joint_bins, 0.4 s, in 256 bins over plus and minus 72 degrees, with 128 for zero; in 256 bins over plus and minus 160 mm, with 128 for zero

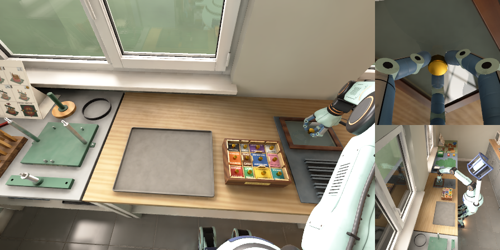R joints 35 57 58 6 58 -147, 522 -380 42, 0 0 -100, -34 94 0, 23, tips 0 -18 147, 17 10 147, -17 11 147. Torso joints 270. Base. Head 3 54. Camera 46 214 709, 58 3 -81, 5 -100 0

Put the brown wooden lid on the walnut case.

128 124 130 128 130 128 8 128 142 119 110 117 115 146 118 115 128 128 128 128 128 128
